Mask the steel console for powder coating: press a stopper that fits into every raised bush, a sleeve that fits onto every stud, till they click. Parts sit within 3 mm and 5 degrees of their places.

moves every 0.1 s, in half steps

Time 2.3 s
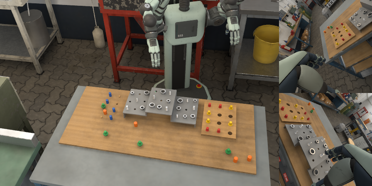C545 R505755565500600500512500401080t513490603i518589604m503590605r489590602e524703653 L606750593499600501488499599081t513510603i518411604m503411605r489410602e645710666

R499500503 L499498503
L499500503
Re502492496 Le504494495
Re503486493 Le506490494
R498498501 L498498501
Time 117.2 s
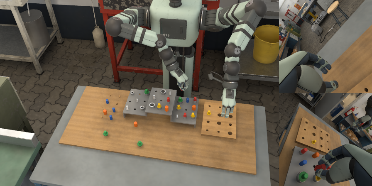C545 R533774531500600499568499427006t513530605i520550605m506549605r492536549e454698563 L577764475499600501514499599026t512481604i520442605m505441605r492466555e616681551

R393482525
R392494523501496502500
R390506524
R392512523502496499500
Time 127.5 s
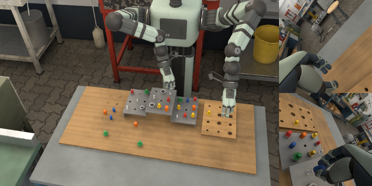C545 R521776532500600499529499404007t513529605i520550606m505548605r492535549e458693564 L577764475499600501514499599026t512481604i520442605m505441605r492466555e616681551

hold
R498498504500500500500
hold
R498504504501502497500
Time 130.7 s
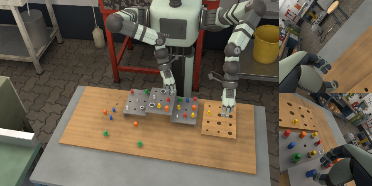C545 R522778529501600500528500404026t512520605i520559605m505559605r492534554e458695563 L577764475499600501514499599026t512481604i520442605m505441605r492466555e616681551

R505506485
R501510497r500500501
R499518503e496524490
R498528504e495528489
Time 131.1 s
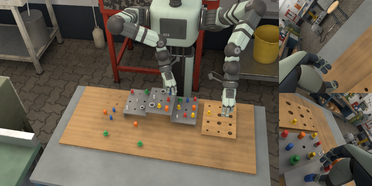C545 R523780527501600499528499404027t511519605i520559605m505558605r492534555e459696562 L577763475499600501514499599026t512481604i520442605m505441605r492466555e616681551

R495530503t501501500
Rt502501500
Rt503501500
R497526502500500500500
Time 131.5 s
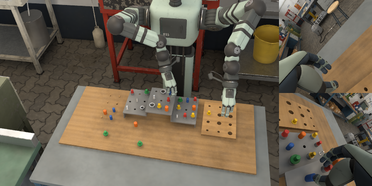C545 R523780527500600500528500404027t511519604i520559605m505558605r492534555e459697561 L577764475499600501514499599026t512481604i520442605m505441605r492466555e616681550

R495522503i500499500
R495500503t502502500m500498499
R501478502t502505500i500498500m500497499r500500498
R532478491497494499500t501505499i500498499m500497499
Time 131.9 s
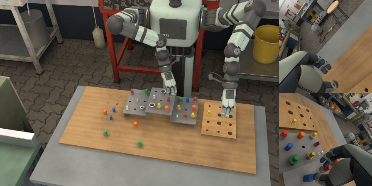C545 R523778526500600501528501404022t513522604i520557605m505556604r492534555e459696562 L577764474499600501514499599026t512481604i520442605m505441605r492466555e616681550

R564494481497486499500t500499501i500501500m500501501r500500501
R585516473497482499500i500501500r500500501
R591528469497480499500e567540472
R595534467500480500500e571546474
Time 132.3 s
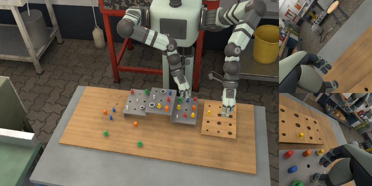C545 R541782520500600500541500409025t513520605i520558605m505558605r492534555e471699558 L577764475499600501514499599026t512481604i520442605m505441605r492466555e616681551

R594534465500480500500e574546479
R592532466499480498500
R590534470499480498500
R583536474499482498500
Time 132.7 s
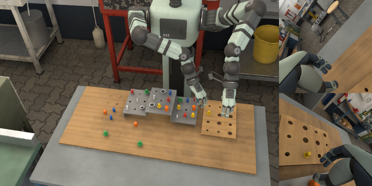C545 R560789513500600501553501415025t513520605i520558605m505558606r492534555e487708555 L577764475499600501514499599026t512481604i520442605m505441605r492466555e616681551

R572536476499484498500
R550534483499488498500
R527530490e528544499
R509518499
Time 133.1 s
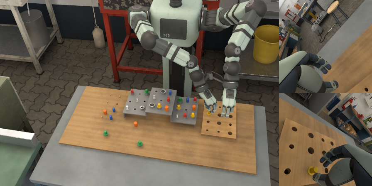C545 R570796509500600501559500419025t513520605i520558605m505558606r492534555e497716555 L577764475499600501514499599026t512481604i520442605m505441605r492466555e616681551

hold
hold
R499498503498500501500
hold
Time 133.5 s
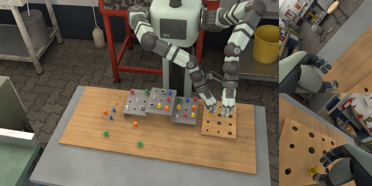C545 R570797509500600500559500419025t513520605i520558605m505558606r492534555e497718555 L577764475499600501514499599026t512481604i520442605m505441605r492466555e616681551

hold
R498514501t500503500m500498500
R498530501501498497500t500507500i500496501m500494500
R499530503
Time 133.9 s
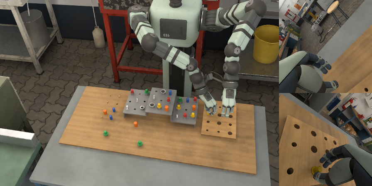C545 R570801509501600500559500420018t513524605i520556606m505554606r492534555e498720555 L577764475499600501514499599026t512481604i520442605m505441605r492466555e616681551

R498518501t500506500i500495500m500494500
R499508503t500506500i500494500m500494500
Rt500505500i500493500m500494500
Rt500500499i500494500m500494500
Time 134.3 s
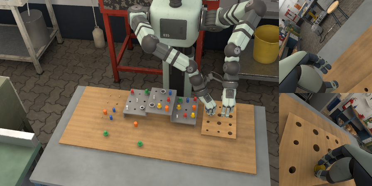C545 R570802509501600500560500420008t513528605i520550606m505548606r492534555e498721555 L577764475499600501514499599026t512481604i520442605m505441605r492466555e616681551

Ri500493499
Rt500506499i500497499m500498499
Rt501512497i499497498m500498498r500500499
R498500504i499498499r500500497
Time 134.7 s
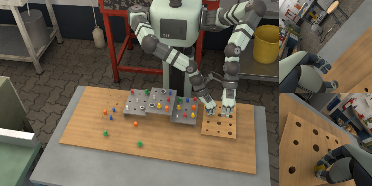C545 R570802509501600500560500420006t513529605i520548606m505547606r492534555e498721555 L577764475499600501514499599026t512481604i520442605m505441605r492466555e616681551

Rm500497498
Rt501509498
Ri499495498r500500498
R498500501
hold
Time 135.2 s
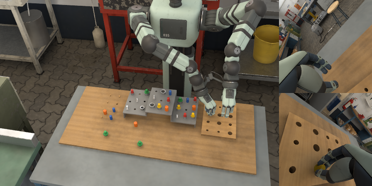C545 R570802509501600500560500420005t513529605i520548605m505547605r492534551e498721555 L577764475499600501514499599026t512481604i520442605m505441605r492466555e616681551

R498500501t500508498i499497499r500501498
Ri499496499
Rt501509497
Rr500501499
R498490501
R498470501e492496498
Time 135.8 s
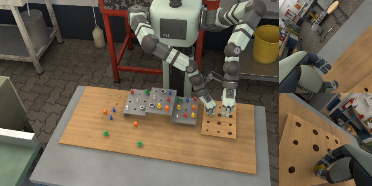C545 R570801509501600500560500420005t513529605i520548606m505547605r492535549e498721555 L577764475499600501514499599026t512481604i520442605m505441605r492466555e616681551

R487448501500504500500e476486496
R463432505500508500500e456468494
R439426508498514501500
R421428509500518500500
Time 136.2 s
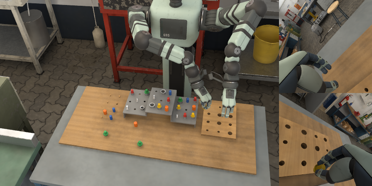C545 R561788509501600500554499416005t513530605i520548606m505547605r492535549e490715554 L577764475499600501514499599026t512481604i520442605m505441605r492466555e616681551

R411438509500520500500
R404450508500522500500
R402458509500522500500
R399460509500524500500
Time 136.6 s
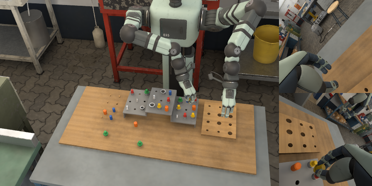C545 R542778511501600499540499408005t513530605i520549606m505547605r492535549e474705555 L577764475499600501514499599026t512481604i520442605m505441605r492466555e616681551

R398462510501524502500
R398462510501524502500
R396468511500522500500
R393476510500524500500
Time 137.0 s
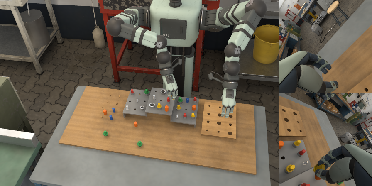C545 R520771512501600499524499403005t513530605i520549606m505547605r492535549e458698561 L577764475499600501514499599026t512481604i520442605m505441605r492466555e616681551

R393488510501524502500
R395500509501524502500e432506531
R396518511500524500500
R400534511500524500500
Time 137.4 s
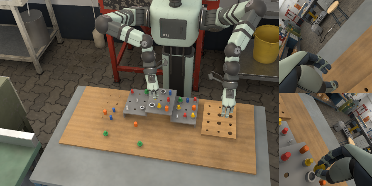C545 R498772514501600499506499400005t513530605i520549606m505547605r492535549e444698568 L577764475499600501514499599026t512481604i520442605m505441605r492466555e616681551

R409544510500522500500t500507498m500497499
R423552508500518500500t500506499r500500501
R442552506500512500500
R465546505500508500500
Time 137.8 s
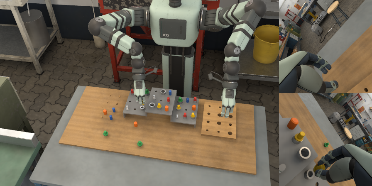C545 R484783515501600499494500400006t513529605i520548606m505547606r492535550e434704573 L577764475499600501514499599026t512481604i520442605m505441605r492466555e616681551

R485530502t500507498i500496499
hold
R499500503
hold
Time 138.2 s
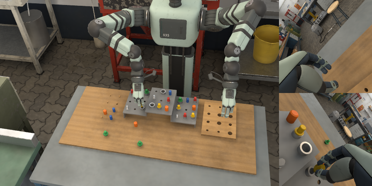C545 R483786515501600499493499400006t513529605i521548606m505547606r492535550e433707573 L577764475499600501514499599026t512481604i520442605m505441605r492466555e616681551

hold
hold
R501504502
R502510503501500497500e493520500
R501516506t501507498e491522501
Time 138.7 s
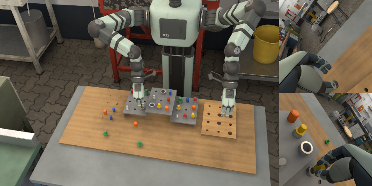C545 R483787515501600500494500400006t513529605i521548606m505547606r492535550e433708573 L577764475499600501514499599026t512481604i520442605m505441605r492466555e616681551

R500516504e494514501
R499514503i498496498
R501512502499500498500
R501520502
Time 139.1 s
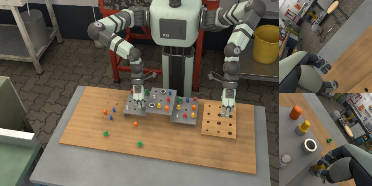C545 R483790516502600500494500400006t513529605i520548606m505547606r492535550e432710573 L577764475499600501514499599026t512481604i520442605m505441605r492466555e616681551

R499530503i499496499
R499528506m500499500
R499526506t501509498m500498500
hold
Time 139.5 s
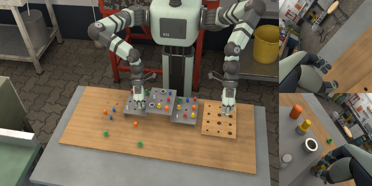C545 R483791515503600497493498400005t512528605i520547605m505546604r492535550e432712573 L577763475499600501514499599026t512481604i520442605m505441605r492466555e616681551

Rt501510497
R499524506t501508498
R499512506t500503499i500499500m500499500
R499502506t500499500i500501500m500501500
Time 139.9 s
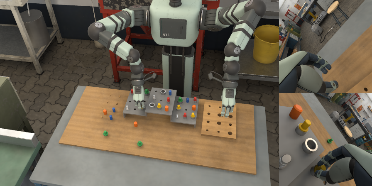C545 R483791515503600498493499400006t512528605i520547605m505546604r492535550e432711573 L577764475499600501514499599026t512481604i520442605m505441605r492466555e616681550

R499498506
Rt500499500i500501500m500502500
R500496507t500499500i500502500
R499492506t500497500i500504500m500504500
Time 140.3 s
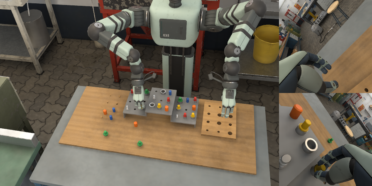C545 R483791515503600499494500400009t512526605i520549606m505548604r492535550e432711573 L577764475499600501514499599026t512481604i520442605m505441605r492466555e616681551

R499478503t500495499i500508499m500508500r500499502
R500462500500498500500t500493499i500512499m500512500r500499504
R494454490501488502500t500494500i500509500m500510501r500499504
R488456477501476502500t500496500r500499503
